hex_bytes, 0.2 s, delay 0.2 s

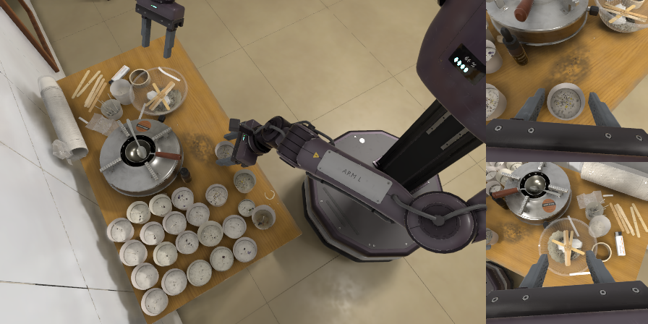R -229 662 609, -27 87 -42, -85 -1 52, 60. L -54 811 384, -65 74 17, 25 0 97, 70. Camera 849, 0 92 39, 100 1 0

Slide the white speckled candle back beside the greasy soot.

80080080080080080074E800800800800800800834
